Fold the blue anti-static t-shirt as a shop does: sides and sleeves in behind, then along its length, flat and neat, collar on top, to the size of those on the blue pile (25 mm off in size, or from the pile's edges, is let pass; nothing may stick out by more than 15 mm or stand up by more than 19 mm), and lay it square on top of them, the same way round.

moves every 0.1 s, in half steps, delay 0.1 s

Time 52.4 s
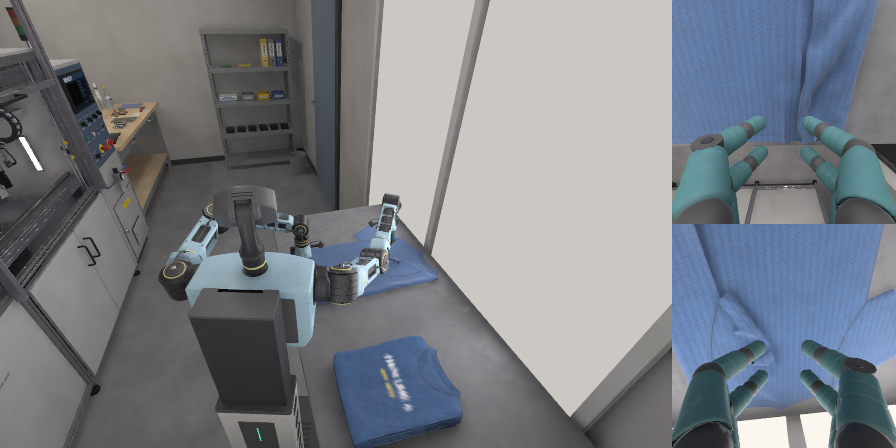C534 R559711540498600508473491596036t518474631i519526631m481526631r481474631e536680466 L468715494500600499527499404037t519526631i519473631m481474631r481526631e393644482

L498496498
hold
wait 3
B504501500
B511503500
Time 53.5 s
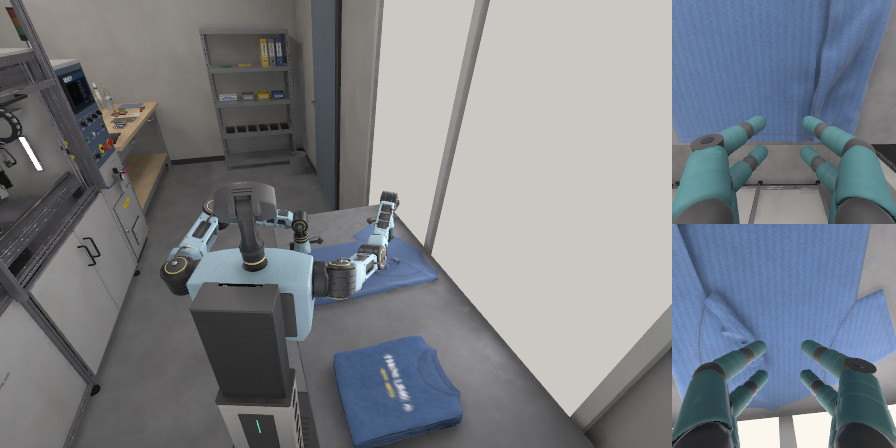C534 R557711547498600509473491596036t518474631i519526631m481526631r481474631e534680474 L466714502500600500527500404037t519526631i519473631m481474631r481526631e391643489

B543514500
B548515500
B551516500
B553516500
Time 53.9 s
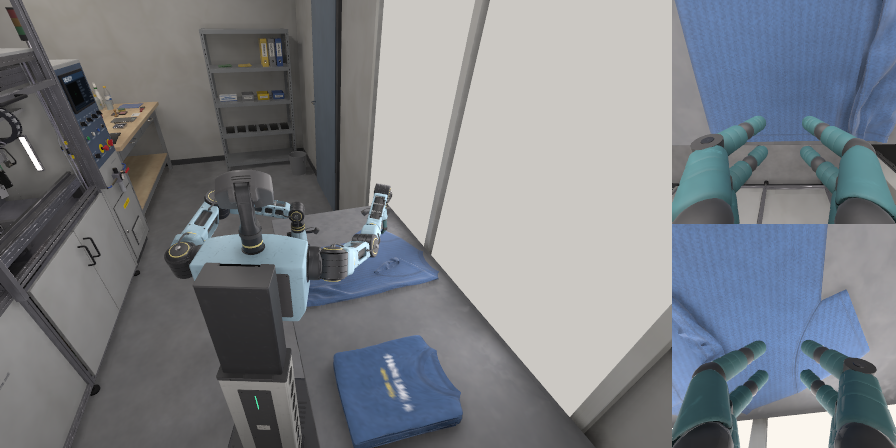C534 R552711566498600509473491596036t518474631i519526631m481526631r481474631e529680492 L461714520500600500527500404037t519526631i519473631m481474631r481526631e386643508

B554517500
B553517500
B552516500
B550515500
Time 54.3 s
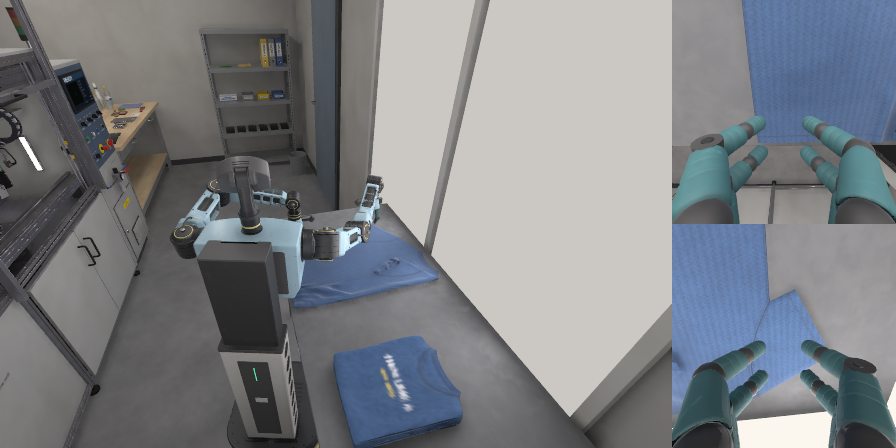C534 R545711590498600508473491596036t518474631i519526631m481526631r481474631e522680516 L454714544500600500527500404037t519526631i519473631m481474631r481526631e380643531

B547515500
B543514500
B538512500
B531510500
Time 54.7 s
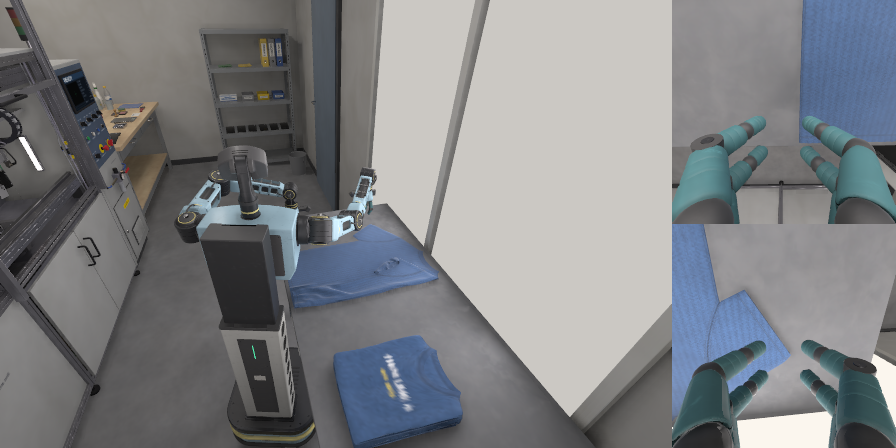C534 R539711611498600508473491596036t518474631i519526631m481526631r481474631e517680537 L448714565500600500527500404037t519526631i519473631m481474631r481526631e374643552

B524508500
B517505500
B510503500
hold
